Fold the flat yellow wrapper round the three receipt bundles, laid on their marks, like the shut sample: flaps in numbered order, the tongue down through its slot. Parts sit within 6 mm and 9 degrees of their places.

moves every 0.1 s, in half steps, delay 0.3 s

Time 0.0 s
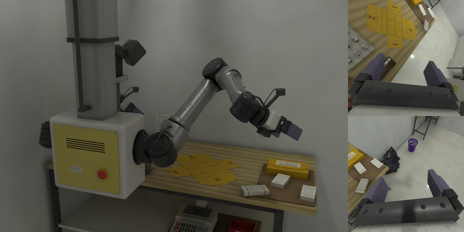C515 R596593536585551515531477408094e545556609 L462621676578561491518464408094e363644692

hold
R500496500 L500496500
R500486500e500486500 L500486500e500486500
R500474500e500472500 L500474500e500472500
R500462500e500462500 L500462500e500462500
R500454500e498458500 L500454500e502456502
R500450500e498458502 L500450500e504452503
R500456500e500460500 L500456500e502458500
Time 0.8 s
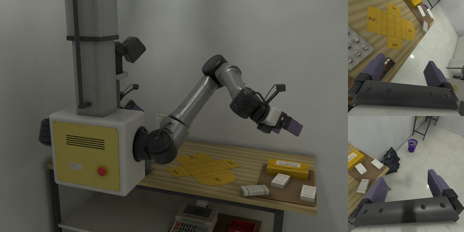C515 R596586536585551515531477408094e545551609 L462614676579561491518464408094e363639693

R500460500e500460500 L500460500e500460500
R500460500e500460500 L500460500e500460500
R500460500e500460500 L500460500e500460500
R500460500e500460500 L500460500e500460500
R500460500e500460500 L500460500e500460500
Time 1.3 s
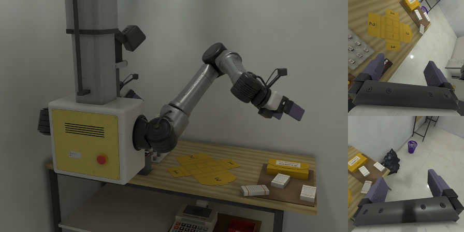C515 R596575536584551515531477408094e545540609 L462603676578561491518464408094e363626693

R500462500e500460500 L500462500e500462500
R500464500e502460500 L500464500e500464500
R500462500e502460500 L500462500e500460500
R500458500e500458500 L500460500e500458500
R500460500e500458500 L500462500e498460500
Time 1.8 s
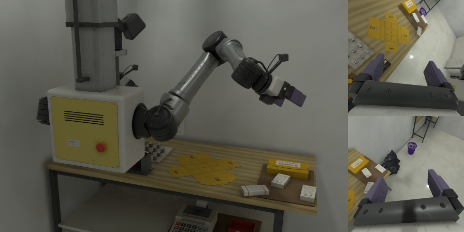C515 R596564536584551515531477408094e545529609 L462593676578561491518464408094e363616693

R500470500e504462499 L500470500e496466497
R500484500e504474499 L500482500e496478497
hold
hold
hold
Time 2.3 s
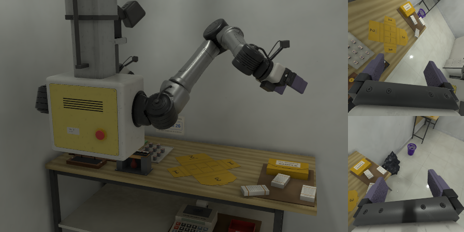C515 R596555536585551515531477408094e545519609 L462584676578561491518464408094e363606692

hold
hold
B502500497
B510500486
B521500468
B533501452
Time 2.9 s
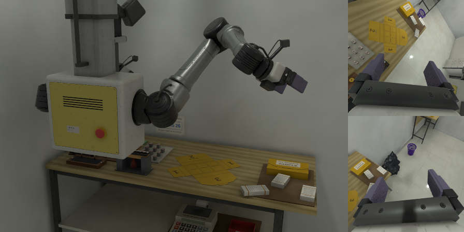C515 R596555536585551515530477408094e545519609 L462584676578561491517464408094e363606693

B540502441
B542503438
B538505442
B531506452
B520505467
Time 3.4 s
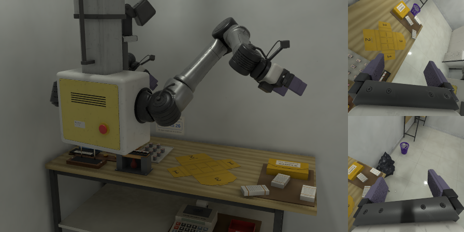C515 R592555524586551500514477404094e555519604 L486584686576561477501464407094e391606720

B509502485
hold
hold
hold
hold
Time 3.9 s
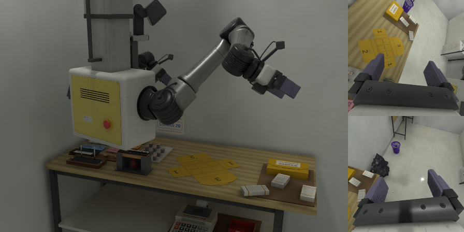C515 R588555517585551491503477403094e560519601 L499584690573561469491464407094e409606733

hold
hold
hold
hold
hold
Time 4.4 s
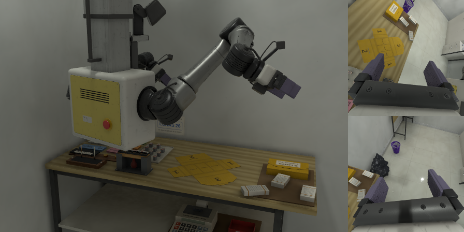C515 R588555517585551491503477403094e559519601 L499584689573561469491464407094e408606733

R500502500500502502500
R500502498497502504500
R500504498497502504500
R501504496497504504500
R501506496497506506500
R501506496495508507500
R501506496494508509500e516524513
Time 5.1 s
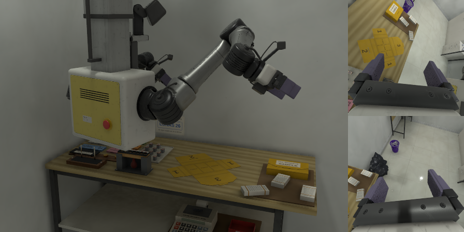C515 R588556517584553489502476403094e561520602 L499584689573561469491464407094e408606733

R499506496494508509500
R500508492492510511500
R500508492492510511500
R500508492492512511500e519538516
R498508491489514512500e521544516
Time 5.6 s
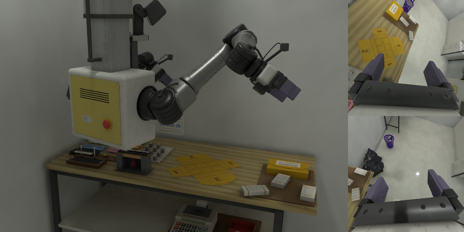C515 R588558515579558480497471404094e564526606 L499584689573561469491464407094e408606733

R498506491488514512500e521544518
R496506489486516511500e519544516
R496506487485516513500e521548516
R494504487485518513500e520552514
R494500487483518513500e520556514
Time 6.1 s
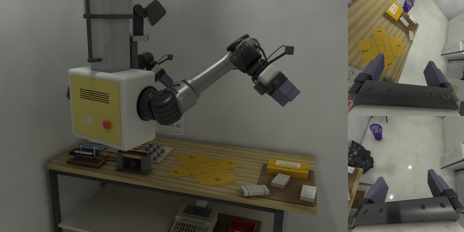C515 R587560513568564464489460409094e570537610 L499584689573561469491464407094e408606733

R494498487481518513500e520560514
R494496487479520512500e518560514
R494494487477520512500e518566512
R492492488476520510500e517570507
R492488488474522509500e515574507
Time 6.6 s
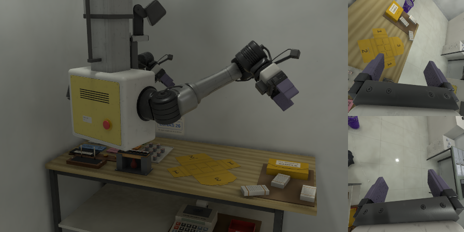C515 R586560509552564443480444419094e575553614 L499584689573561469491464407094e408606733

R494484491469522510500e512576502
R493480493467520510500e511580496
R495476495468520508500e509580496
R496474497466520508500e506582489
R498470502464518505500e505586487
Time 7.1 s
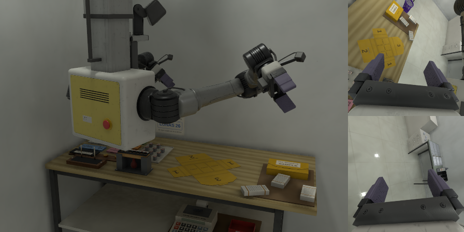C515 R584556506531548418472422444094e579573615 L499584689573561469491464407094e408606733

R497468506460518505500e501590484
R500464510458516504500e498588479
R505462515456514504500e494586470
R508462520456512504500e492586468
R510462524454510505500e488586465
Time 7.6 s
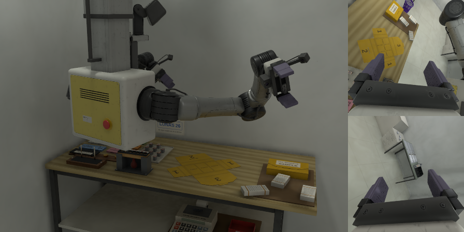C515 R583549507515520403470408476094e579597611 L499584689573561469491464407094e408606733

R514462533452508505500e483586460
R519462540451506503500e481582453
R522466545449502502500e477580449
R525468552448500504500e474578444
R529474559448498506500e471572439
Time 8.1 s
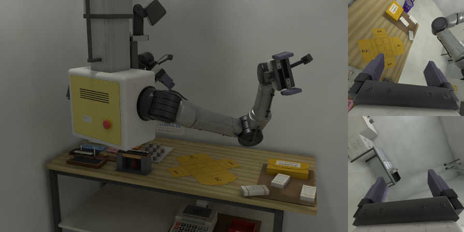C515 R586538514505477403473406521094e576620601 L499584689573561469491464407094e408606733

R534480566446494506500e468568435
R537486570446492508500e464564432
R540496575447490510500e463558428
R542504579447486512500e460552423
R543514582446484514500e458546421
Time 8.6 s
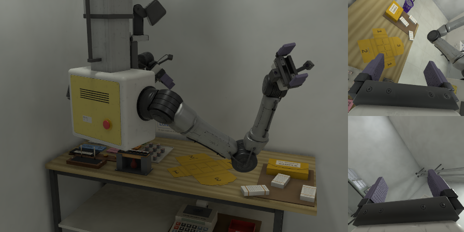C515 R594531530509433426475427563094e568639584 L499584689573561469491464407094e408606733

R545526584448482514500e454538420
R547538584449480519500e455532418
R545548584449480521500e453524416
R543560582449480523500
R543574582450478527500
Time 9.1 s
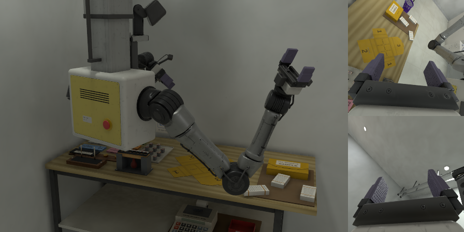C515 R607536555529408474470465589094e556651562 L499584689573561469491464407094e408606733

R547602603442476536500
R542650653428474543500
R513680696419470537500e451518468
R463674721419462519500e470514488
R418642724418450500500e497506507
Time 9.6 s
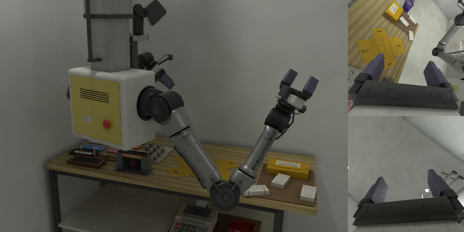C515 R619562584555423532454504589094e542656543 L499584689573561469491464407094e408606733

R392612711419446488500e527488509
R388602680418450484500e551468500
R398604637415460486500e562456496
R411612599415472487500e564450494
R426612567422482495500e564444496
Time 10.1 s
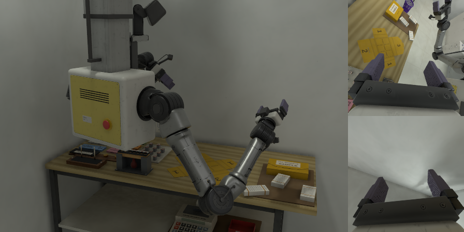C515 R601598637533469589428552545094e543655542 L499584690573561469491464407094e408606733

R441596543433490507500e563442500
R452566527451498523500e562444508
R462542519464506536500e555448513
R467530514474510542500e546452513
R470524506478514541500e541454510
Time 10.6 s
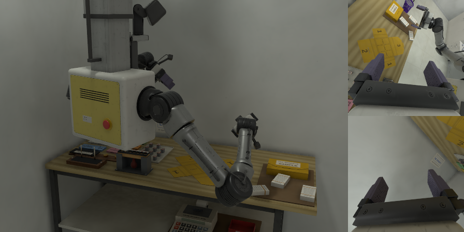C515 R580627658513535593424563487094e559641542 L499584689573561469491464407094e408606733

R476524499478520539500e537456509
R481524494477524536500e533456507
R486526489477526534500e529456506
R491526484477528532500e526458501
R496526477478532530500e525458499
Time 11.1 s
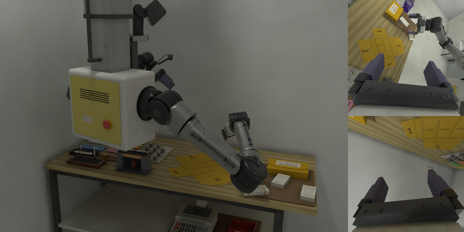C515 R572636659507562578404524490094e570629545 L499584689573561469491464407094e408606733

R501526474479534526500e521458496
R504524470479536522500e519458496
R506522469482538521500e515460495
R509522465482538519500e514464492
R511520463482538517500e512464492
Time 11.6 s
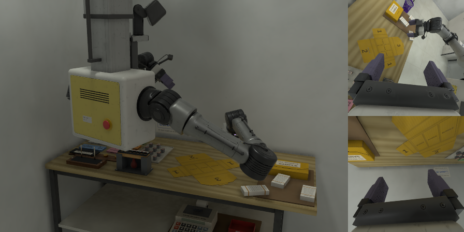C515 R571642654509577563401500515094e576618545 L499584689573561469491464407094e408606733

R514518462485540513500e510466492
R514516460486540511500e508466491
R514514460486538509500e506472491
R516512460488538508500e504472491
R516512460488538508500e504472489
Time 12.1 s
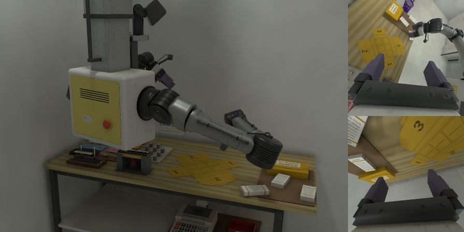C515 R574648644516588545414490551094e579608542 L499584689573561469491464407094e408606733

R514510460491536506500e502474488
R514510460491534504500e500478488
R514508462491534502500e500480488
R513506464493532503500e500478490
R512506468494530501500e500482488
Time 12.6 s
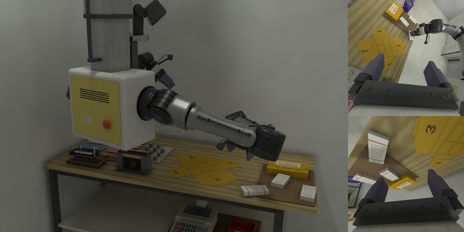C515 R578651632523594526441492580094e579601539 L499584689573561469491464407094e408606733

R512506468494528501500e500484492
R510504469496526501500e498486491
R510502471496524499500e498486489
R507502475496520499500e499488496
R506502479496518499500e499490494
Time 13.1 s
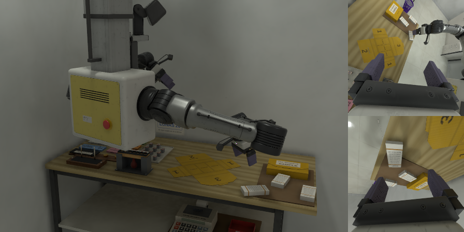C515 R582653623528595514466496594094e579596536 L499584689573561469491464407094e408606733

R506502481498516500500e499488496
R503502482498514500500e499490496
R505500485498512500500
R502500488498510500500
R502500492498506500500
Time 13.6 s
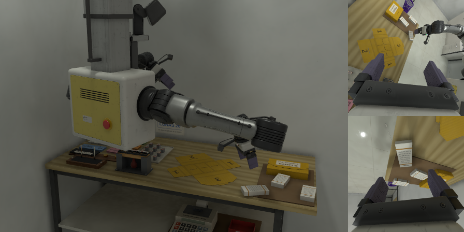C515 R583653617530595507482499598094e579593534 L499584689573561469491464407094e408606733

R501500496500504500500
hold
hold
R500502500500500500482 L498506498502502502460
R500510500 L492538480512518512460
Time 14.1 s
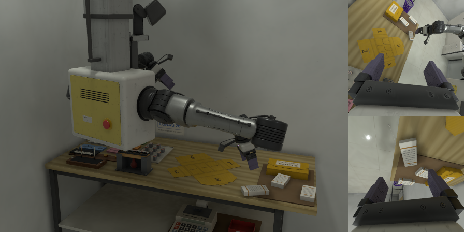C515 R584653615531595504489500599094e579592534 L499584689573561469491464407094e408606733

R500518500 L483574460522534523460
R500522498 L479600449532546527500
R500524498 L476614444539554528460
R500524500 L474618444544556525460
R500522500500498500500 L476618446547554519460
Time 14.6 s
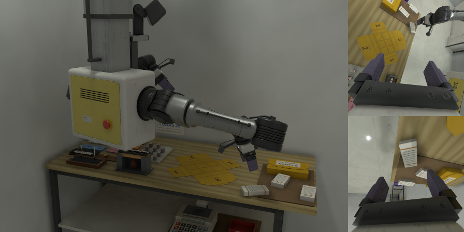C515 R584656615531595504489500599082e579593534 L497595684559573466478473406087e411608732

R500520500 L477618449548554513460
R500518500 L479616449549556508460
R500516500 L481614449551556502460
R500516500 L483610454548552495462
R500514498 L485598460538542493500
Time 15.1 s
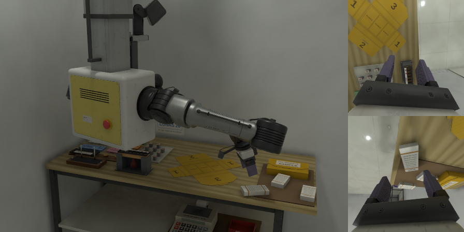C515 R584662615531595504488500599076e579596535 L490628669529594480435504425042e421614728

R500514500 L490586466528532493500
R500512500 L495568475515518495500
R500510500 L495550485
R500506502 L497526493500500500500
L498510498
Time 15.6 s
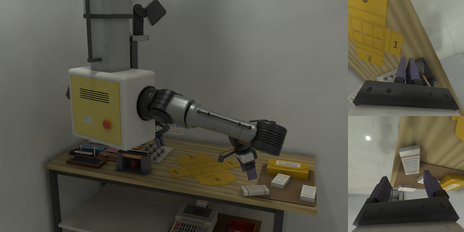C515 R584666614531595504488500599076e579597536 L487655657529596504412529463000e427624722

hold
hold
hold
R515528509500500500497
R529554518500502500500
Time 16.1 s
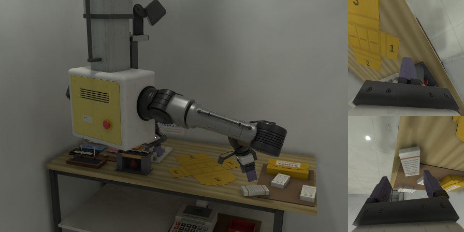C515 R584667615531595504488500599076e579598536 L486660656530595505412529463000e427626721

R531562518
R527554518
R522546512
R515540507
R506530503
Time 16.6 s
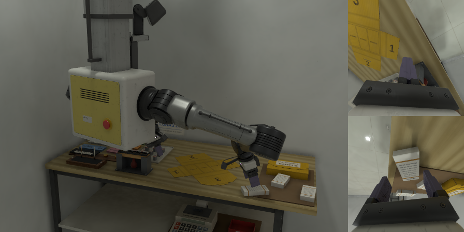C515 R589678618530595503489500599073e579605541 L486660656530595505412529463000e427626721

R502520500
R500510500
hold
R500500500
hold
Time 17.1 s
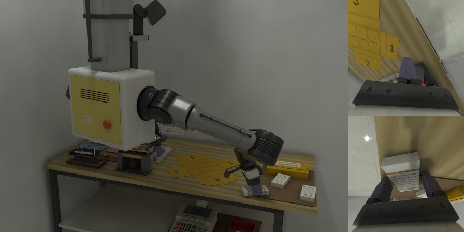C515 R592687619531595503489500599073e579609544 L486660656530595505412529463000e427626721

R500500500498502500477
hold
R502500500
hold
R500496500
R498484502
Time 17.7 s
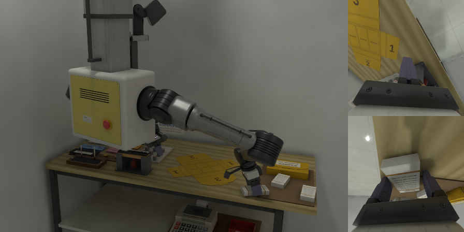C515 R592687620531595503490501599067e579609544 L486660656530595505412529463000e427626721

R495468507
R487456516500492500492
R474450528500478500500
R454452550500456500500e509490516
R433454571500434500500
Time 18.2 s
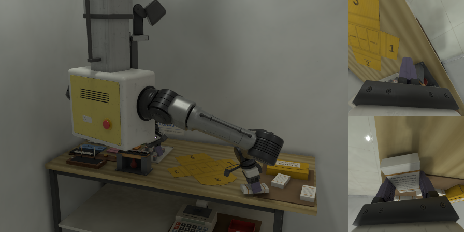C515 R591681621531595503487501599057e579607544 L486660656530595505412529463000e427626721

R418464586500422500500
R411476593500416502500
R406488594500414502500
R404494593500414500500e504528582
R404500595502414500500e503524590
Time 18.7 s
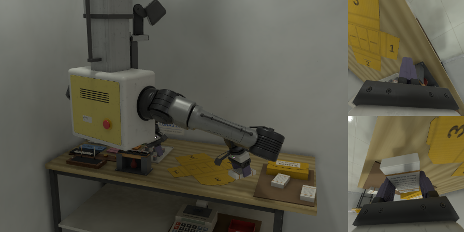C515 R575671638525595518439501579057e582609554 L486660656530595505412529463000e427626721

R404506593502414502500
R405512591500414502500
R406516588500416500500
R415520579500432500500
R430522566500454500500
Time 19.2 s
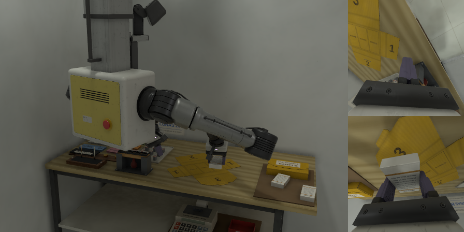C515 R548671663503595530400500509057e581617579 L486660656530595505412529463000e427626721

R450526549500476500500
R467526532e482514541
R483516515
hold
hold
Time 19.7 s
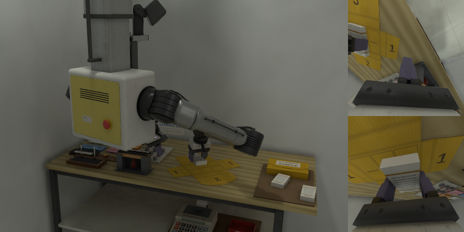C515 R529677682489595528407500463057e575623599 L486660656530595505412529463000e427626721

hold
R498522500502498500500
R498544500
R498544500
R498532500
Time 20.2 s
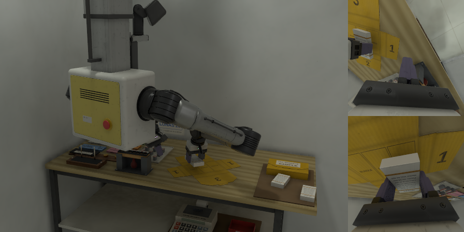C515 R528678683489595528407500463057e574624600 L486660656530595505412529463000e427626721

R500518500502500500500
R502510500
R502504498
hold
hold
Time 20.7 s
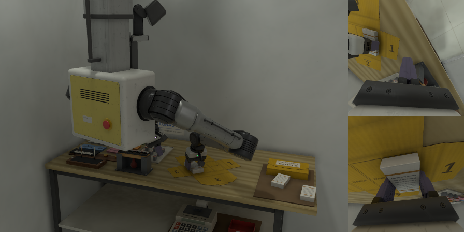C515 R527688683488595529407500462057e572628599 L486660656530595505412529463000e427626721

R500502500500500500510
R500502500500500500507
hold
hold
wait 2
R500496500
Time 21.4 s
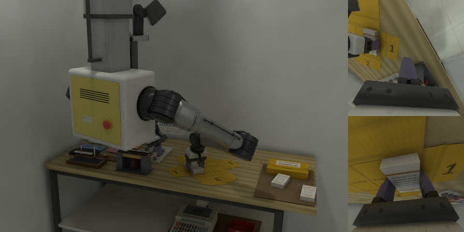C515 R527688683489595529407501462065e572628599 L486660656530595505412529463000e427626721

R500492500
R500480500
R500464500
R520450492500504500500
R556442476500512500500
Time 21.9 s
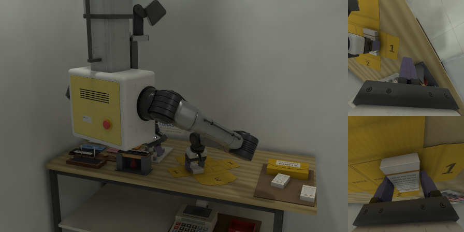C515 R527687683488595529407500462064e572627599 L486660656530595505412529463000e427626721

R587446460500522500500
R603460451500530502500e535456423
R610472448500536502500
R614480449500538500500
R614486447498536500500
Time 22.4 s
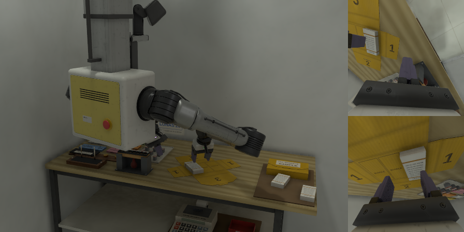C515 R544673675493595531403500477064e580618587 L486660656530595505412529463000e427626721

R617488445498536500500
R616490447500536500500
R614492447500536500500e505468444
R614494447500536500500e503470452
R616496447500538498500e500476457
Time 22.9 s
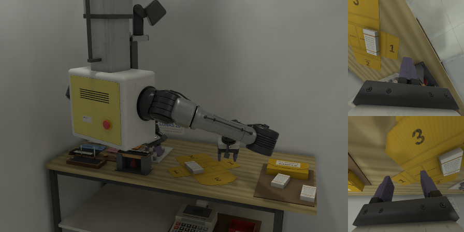C515 R573668662502595531400500509064e584609566 L486660656530595505412529463000e427626721

R615500445500536500500
R610502446500534500500
R599506452498528500500
R581508463500516500500
R560512473500506498500
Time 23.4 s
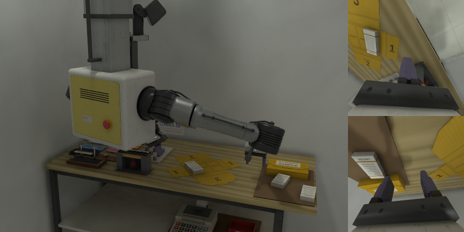C515 R604668647512595529409499542064e584603555 L486660656530595505412529463000e427626721

R543516480
R525514489
R511506496
R502502498
hold
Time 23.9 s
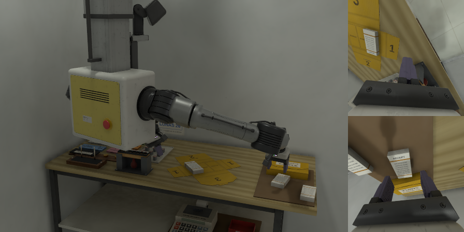C515 R622671639516595527414500552064e584604555 L486660656530595505412529463000e427626721

hold
hold
R509530514500502500511
R519560526500504500500
R519566530500504500500
R514556521
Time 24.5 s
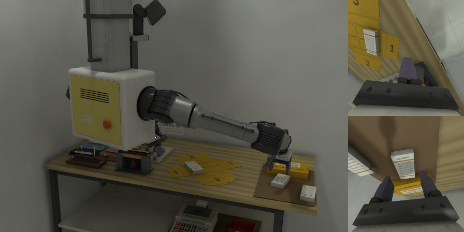C515 R624673639516595527415500552064e584605556 L486660656530595505412529463000e427626721

R510538510500502500500e499514528
R504524501
hold
hold
R500500502
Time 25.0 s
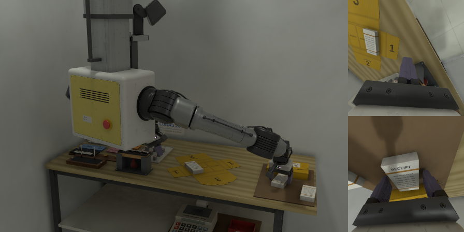C515 R627687644516595526416500554075e583612566 L486660656530595505412529463000e427626721

hold
R500500500500500500475
hold
R502500500
R502500500500498500500
R500496500
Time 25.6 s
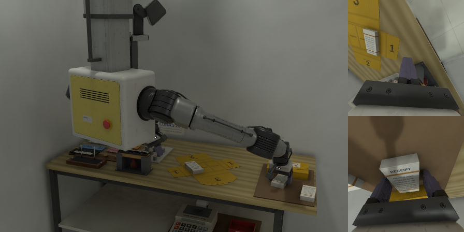C515 R627687644517595526416500554075e583612566 L486660656530595505412529463000e427626721

R498486498
R492474498
R483462503500498500500
R470454508500494500492
R447452520500484500500
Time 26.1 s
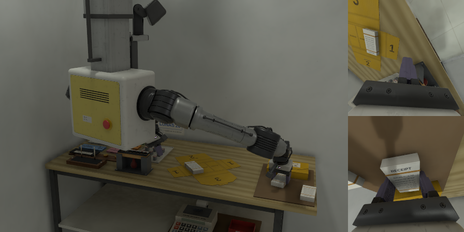C515 R627684644516595526415500553057e583611564 L486660656530595505412529463000e427626721

R426456534500472500500
R410462546500466500500
R398470555500462500500
R392482561500460500500e504502531
R392490563500460502500
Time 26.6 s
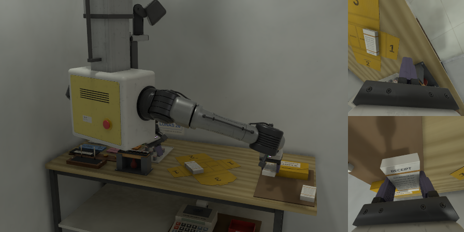C515 R610672651512595529407500537057e584607561 L486660656530595505412529463000e427626721

R392494563500460502500
R392500563500460500500
R394504563500460500500
R394508563500460500500
R396512563500462500500e485520575
